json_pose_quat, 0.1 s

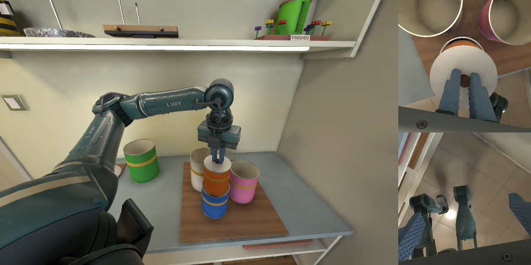R 361 -208 302, 0 0 -100, 0 -100 0, 110. L 395 237 244, 13 4 -99, 26 -97 0, 12. Base. Head 41 27. Camera 99 60 511, 67 58 -45, 66 -76 0
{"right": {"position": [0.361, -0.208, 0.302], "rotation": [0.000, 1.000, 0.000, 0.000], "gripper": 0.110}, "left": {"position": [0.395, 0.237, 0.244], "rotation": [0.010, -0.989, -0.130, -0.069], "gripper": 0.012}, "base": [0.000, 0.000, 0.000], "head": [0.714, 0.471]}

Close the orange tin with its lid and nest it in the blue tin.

{"left": {"position": [0.395, 0.238, 0.223], "rotation": [0.011, -0.989, -0.131, -0.068], "gripper": 0.000}, "head": [0.713, 0.471]}
